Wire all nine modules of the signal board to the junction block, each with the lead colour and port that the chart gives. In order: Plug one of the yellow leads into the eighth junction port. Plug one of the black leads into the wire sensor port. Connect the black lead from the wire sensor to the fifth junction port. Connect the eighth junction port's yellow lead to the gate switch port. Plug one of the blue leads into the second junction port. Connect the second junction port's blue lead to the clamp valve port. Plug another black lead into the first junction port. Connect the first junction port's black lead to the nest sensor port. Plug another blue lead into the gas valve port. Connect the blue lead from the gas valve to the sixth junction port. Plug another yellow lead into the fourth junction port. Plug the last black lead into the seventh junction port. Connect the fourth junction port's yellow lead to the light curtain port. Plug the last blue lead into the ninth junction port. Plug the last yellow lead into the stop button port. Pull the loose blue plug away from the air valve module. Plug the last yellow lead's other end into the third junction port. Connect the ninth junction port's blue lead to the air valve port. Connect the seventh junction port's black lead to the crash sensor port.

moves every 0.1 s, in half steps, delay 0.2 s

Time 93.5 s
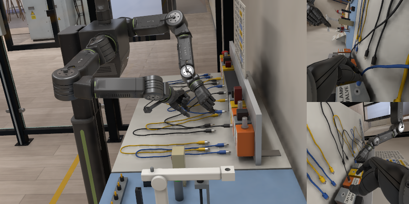C522 R517635557564576495511497599019t513517605i513562606m505537562r492534555l482532550e415591541 L549662613563577490512503599000t513465606i516452607m506463555r491464549l482465545e520576695

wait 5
L498498504
hold
hold
hold
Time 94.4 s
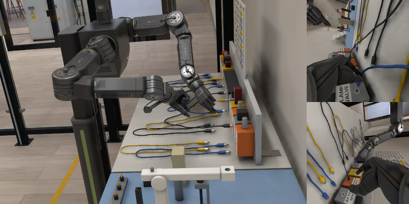C522 R517635557564576495511497599019t513517605i513562606m505537562r492534555l482532550e415591541 L549662614564577490512503599000t511465606i513452607m506463555r491464550l482465545e520577696

L507500505
L513502511e505516511
L521502510e506518513
L521502506e503516512
Re502500500 L514500502e500510504
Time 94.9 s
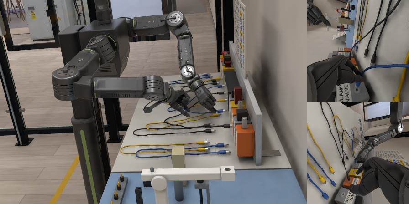C522 R517635557564576495511497599019t513517605i513562606m505537562r492534555l482532550e415591541 L550662614564576490512503599000t511465606i513452607m506463555r491464550l482465545e521578697

Le500506504
Lt502487496i502514495
Lt502486496i503516495m500499499r500500499
Lt502484495i503517494r500500498l500500499
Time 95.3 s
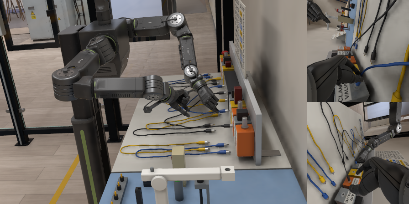C522 R517635557564576495511497599019t513517605i513562606m505537562r492534555l482532550e415591541 L552662615564577490512503599000t511465606i513452607m506463556r491464550l482465545e521579698

Lt502483494i503519493m500499498
L502498502500496500500t502481494i502519493l500500499
L502496498500484500500t502480493i502521492r500499499e496504486
L501496494500468500500t500482494i499518493m500500499l500499499
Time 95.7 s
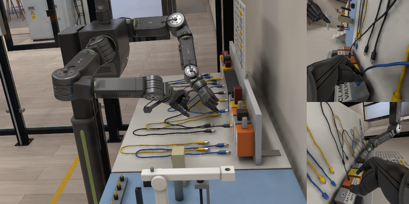C522 R517635557564576495511497599019t513517605i513562606m505537562r492534555l482532550e415591541 L553662615564577490512503599000t512466606i515453607m506462554r492464548l482465544e521580699

L503494492500456500500t500483495i499516494e493522475
L507496491500452498500t502481494i502518493e491528471
L509498493500450498500t502479493i502518493e491542475
L510500497500454500500t499480494i497515494e491542477
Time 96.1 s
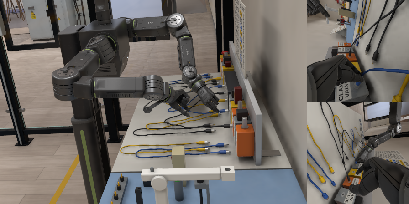C522 R517635557564576495511497599019t513517605i513562606m505537562r492534555l482532550e415591541 L553662614564577499498503600000t512467606i514454606m506462553r492464547l482465543e521581696

L518498500500466498500t499484495i498513495e492534483
L526498501t501483495m500500501r500501501l500501501e496528496
L528498501t503480494i503514494e498522502
L527500503500500498500t503478493i502515494e501522510
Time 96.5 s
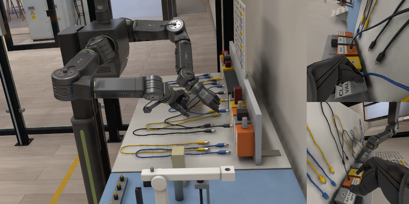C522 R516635557564576495511497599019t513517605i513562606m505537562r492534555l482532550e415591541 L553662613562577515473503596000t511469606i514455606m506462553r492464547l482464543e519587692

L515502506500516500500t502477493i500517493e507520529
L507500509500532498500e513522547
L504500514500542498500t504475492m500500499r500499499l501500499e515526563
L500500516500548498500e515518561
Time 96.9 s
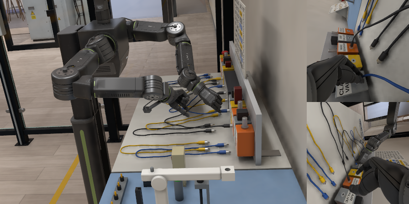C522 R516635557564576495511497599019t513517605i513562606m505537562r492534555l482532550e416590541 L555662612562577515473503596000t511470607i514457606m506462554r492465548l481465544e520590694

L498500516500550498500
L496500515500548498500
hold
L499500506500518500500
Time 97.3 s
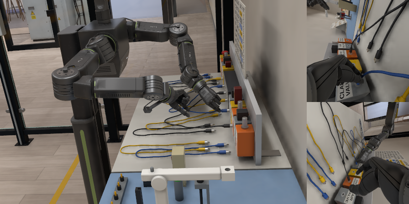C522 R517635557564576495511497599019t513517605i513562606m505537562r492534555l482532550e416591541 L555662613564577500497503600000t511470606i514457606m506462553r492464547l482465543e522593703

hold
hold
hold
L498498504i503517493l500499500
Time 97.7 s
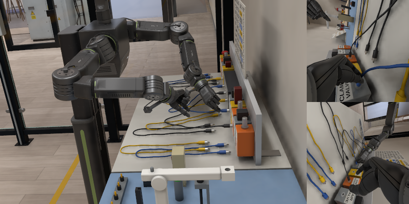C522 R517635557564576495511497599019t513517605i513562606m505537562r492534555l482532550e415591541 L554662614564577491511503599000t511469606i514457606m506462553r492464547l482465543e523591706

L496498504t503480494i502513495m500500501l500500501
L491498505t502495498i500500499m500501504r500500502
L486494504t502509500i499485501m500501508r500503505l501501504
L481486506t503510499i499485500r500502504l501502506
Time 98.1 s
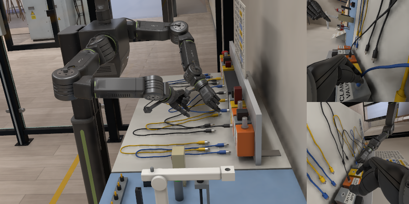C522 R517635557564576495511497599019t513517605i513562606m505537562r492534555l482532550e415591541 L554662614564577491511503599000t510469606i514456606m506462553r492464547l482465543e523591706

L475468525t502516498i499483499m500501504r500501503
L474458551t501510498i500492499m500500503r500500502
L486464590500502500500t500505499i500497499
L499478621i500501500r500500502l500500501e504472610
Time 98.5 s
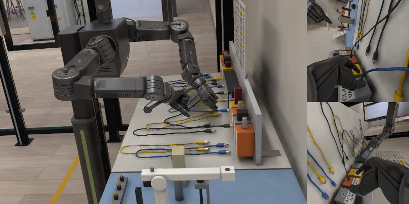C522 R517635557564576495511497599019t513517605i513562606m505537562r492534555l482532550e415591541 L551659616564577491512503599016t513480605i513439606m506464561r492466552l483467549e523590708

L510490640500504500500e496480625
L515496647r500500502e486482630
L515498649e477484631
L515500649500502500500e468486630
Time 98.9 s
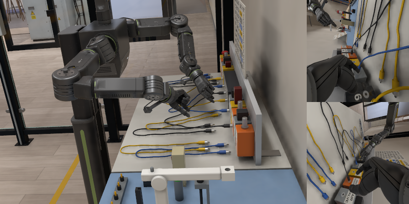C522 R517635557564576495511497599019t513517605i513562606m505537562r492534555l482532550e415591541 L551655634564576490513503599019t513483604i513439605m506463562r492466554l482467550e524586725

L515500649e458482626
L515502651500502502500
L515500651500502502500
L515500651500504502500
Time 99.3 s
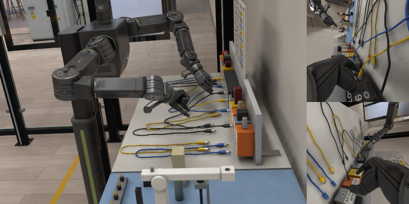C522 R517635557564576495511497599019t513517605i513562606m505537562r492534555l482532550e415591541 L554655658564576489514503599019t513483604i513439605m506463562r492466555l482467550e519584746

L515500651
L515500651
L515500649500502500500
L515500649
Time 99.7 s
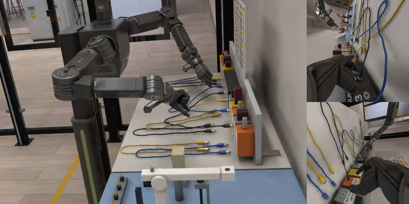C522 R517635557564576495511497599019t513517605i513562606m505537562r492534555l482532550e415591541 L557655682563576487516503599019t513483604i513439605m506463562r492466555l482467550e510580764

L515500649502502500500
L515500651502502500500
L515500651
L515502649500502502500
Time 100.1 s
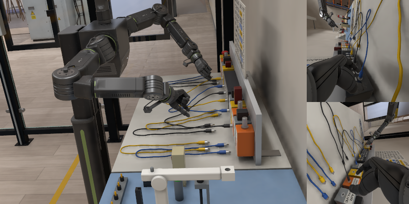C522 R517635557564576495511497599019t513517605i513562606m505537562r492534555l482532550e415591541 L559655706563576486517503598019t513483604i513439605m506463562r492466555l482467550e499576776

L514514643500502502500e442536543
L515530633502502502500e455550533
Re504500500 L511546599e476556519
L507552560e492550503
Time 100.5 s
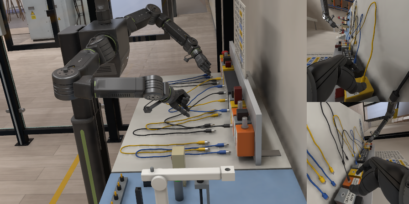C522 R517635557564576495511497599019t513517605i513562606m505537562r492534555l482532550e415591541 L562656729563576485519504598019t513483604i513439605m506463562r492466555l482467550e489577784

L503542526
L501528510
hold
Le498510500
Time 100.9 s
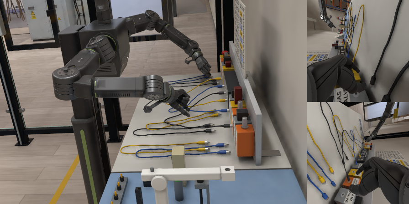C522 R517635557564576495511497599019t513517605i513562606m505537562r492534555l482532550e415591541 L564664739562577485519503598019t513483604i513439605m506463562r492466555l482467550e486585786

hold
hold
hold
hold
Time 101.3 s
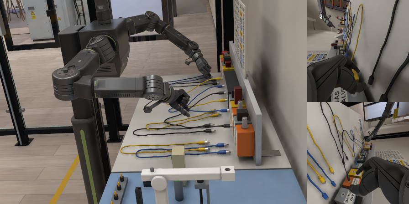C522 R517635557564576495511497599019t513517605i513562606m505537562r492534555l482532550e415591541 L564665739563577486519503598019t513483604i513439605m506463562r492466555l482467550e486587786

hold
hold
hold
L498500498
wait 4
L500512500500504500500t500495500i500505500
L500526500500506500500
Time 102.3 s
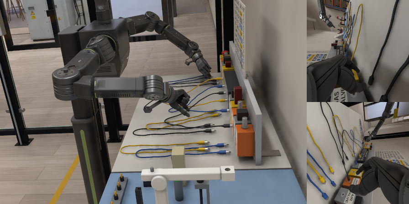C522 R517635557564576495511497599019t513517605i513562606m505537562r492534555l482532550e415591541 L564665739563577486519503598019t513483604i513439605m506463562r492466555l482467550e486587786

L502538500t500495500i500505500
L502544500500504500500t500496500i500505500
L502542500t500496500i500505500
L500538498t499496500i500505500
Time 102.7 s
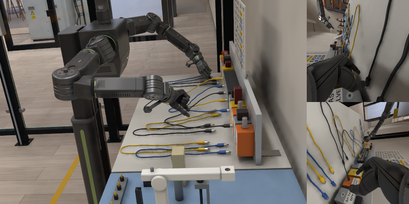C522 R517635557564576495511497599019t513517605i513562606m505537562r492534555l482532550e415591541 L564669739562577484521503598011t513478604i513444605m506463562r492466555l482467550e488589785

L498524500t500496500i501506500
Lt500496500i501506500
L496504500t500496500i501506500
Lt500495500i500506500
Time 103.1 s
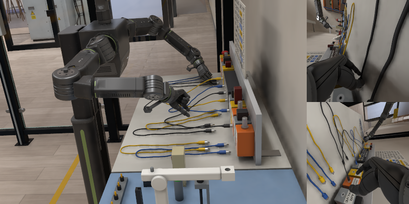C522 R517635557564576495511497599019t513517605i513562606m505537562r492534555l482532550e415591541 L564675739562577484522503597004t513473604i513450606m506463562r492466555l482467550e490593783

Lt500495500i500506499
Lt501498500i501505499
Lt501493498i501508497m500500499
Lt502488496i503514495m500500497r500500498l500500498
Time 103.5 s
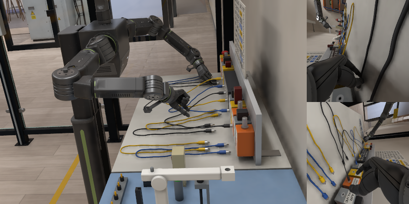C522 R517635557564576495511497599019t513517605i513562606m505537562r492534555l482532550e415591541 L564675738562577484522503598000t512470605i513454606m506463562r492466555l482467550e490593783

Lt502484494i503517493
Lm500500497r500500497
L498496502500502500500m500500497l501500498
L496474502r500500498
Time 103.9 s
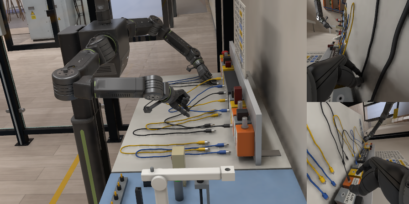C522 R517635557564576495511497599019t513517605i513562606m505537562r492534555l482532550e415591541 L564675738562577484522503598000t513469605i515455606m506463560r492466554l482467548e490593783

L494444503m500500497r500500498l501500498
L492412499t501488496i501513495r500500498l500500498
L487398489500502500500t500492498i500509497m500500497r500500498e459456527
L481406460500508500500i500510496r500500498l500500498e472470517
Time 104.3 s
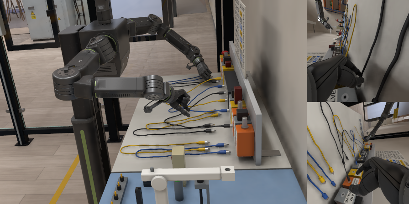C522 R517635557564576495511497599019t513517605i513562606m505537562r492534555l482532550e415591541 L564670739562577483523503597000t513469605i515455606m506463557r492466551l483467546e489591784

L478428426500518500500t501490497i501511496m500499498l500499499
L474456394500526500500t501488496i502513495r499499498l500499499
L472480374498524500500t501491497i502510496l500499499
L466492363498512500500t501492498i501509497
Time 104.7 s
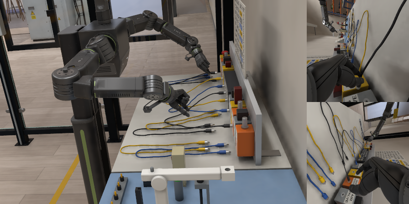C522 R517635557564576495511497599019t513517605i513562606m505537562r492534555l482532550e415591541 L561656731561577480528503596000t512469605i514455606m506463554r492466549l482467545e484585787

L464498363498496500500t501491497i502510496m500500501r500499500
L467498371500484500500t501490497i502512496
L476502392500476500500t502488496i503513495m499500500r500499500l500499500
L492510432498470498500t502487496i503515495m500500499r500499499l500499499
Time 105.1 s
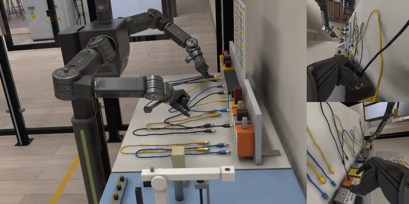C522 R517635557564576495511497599019t513517605i513562606m505537562r492534555l482532550e415591541 L557655709560577477533503594000t512469605i514455606m506462554r491465548l482466544e490583783

L509520471498468498500t502486495i502516494
L520532496498474500500t501485494i499516493
L520536502500484500500m500500499
L517530504500492500500t503486495i501514494
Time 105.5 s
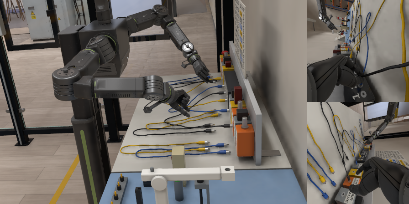C522 R517635557564576495511497599019t513517605i513562606m505537562r492534555l482532550e415591541 L556657698563577487517503598000t512469605i518457606m506462553r492464547l482465543e499578776

L508518501
L502508502t504491498i502510497
Lt503493498i501508497m500500501l500500501
Lm500500502r500500501
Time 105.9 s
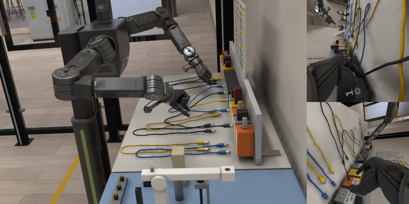C522 R517635557564576495511497599019t513517605i513562606m505537562r492534555l482532550e415591541 L559661699563577490512503599000t510468604i514457606m505462553r492464547l482465543e502581774

hold
Ll501501501
hold
hold
